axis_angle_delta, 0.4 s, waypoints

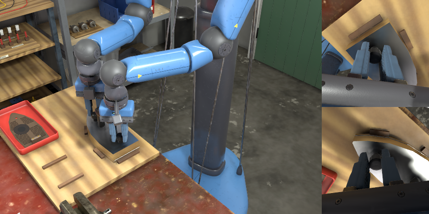R 411 -173 868, 0 0 -100, -49 87 0, 24. L 468 -26 867, 0 0 -100, 50 -87 1, 23. Base. Camera 1129 570 1623, -67 -45 -59, -55 84 -1

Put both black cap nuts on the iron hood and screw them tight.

right position: 0.1 -0.1 0.0; rotation: 0.00 -0.01 1.00 3.0; gripper: 3.9
left position: 0.0 0.0 0.0; rotation: 0.14 0.10 0.99 3.1; gripper: 3.8
base: 0.0 0.0 0.0
